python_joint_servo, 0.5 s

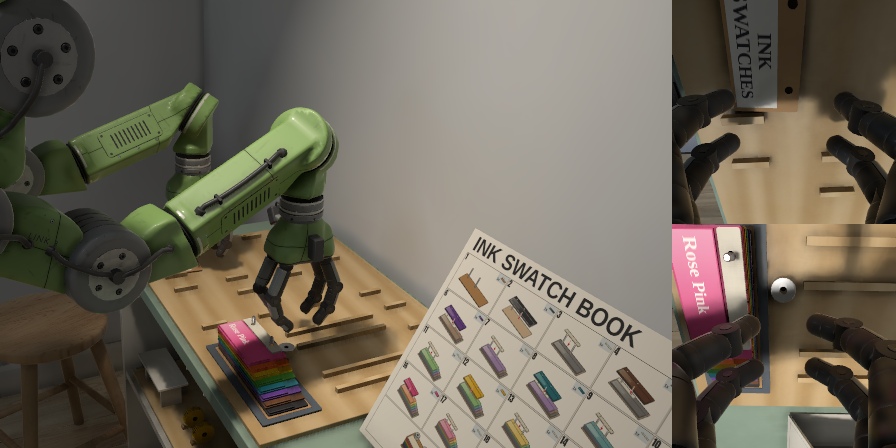R joints -13 -30 76 67 118 150 129, 427 -117 831, 0 0 -100, 100 5 0, 31, tips 18 -24 146, 18 24 146, -18 24 146, -18 -24 146. L joints 6 -40 74 75 127 138 -63, 393 230 791, 0 0 -100, 100 -8 0, 68, tips 18 42 146, 18 -42 147, -18 -42 147, -18 42 146. Torso joints 645. Base. Camera -12 -978 1368, 46 80 -38, 88 -48 5
right.servo_j([-0.230, -0.521, 1.328, 1.172, 2.058, 2.622, 2.243])
right.gripper.move(0.031)
right.move_thumb(0.018, -0.024, 0.146)
right.move_index(0.018, 0.024, 0.146)
right.move_middle(-0.018, 0.024, 0.146)
right.move_ring(-0.018, -0.024, 0.146)
left.servo_j([0.101, -0.704, 1.283, 1.307, 2.220, 2.415, -1.098])
left.gripper.move(0.068)
left.move_thumb(0.018, 0.042, 0.146)
left.move_index(0.018, -0.042, 0.147)
left.move_middle(-0.018, -0.042, 0.147)
left.move_ring(-0.018, 0.042, 0.146)
torso.move(0.645)
base.move(0.000, 0.000, 0.000)

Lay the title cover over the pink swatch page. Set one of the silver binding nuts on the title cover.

right.servo_j([-0.127, -0.025, 1.088, 0.804, 2.271, 2.316, 1.725])
right.gripper.move(0.032)
left.servo_j([0.102, -0.706, 1.282, 1.310, 2.221, 2.414, -1.097])
left.move_index(0.018, -0.043, 0.147)
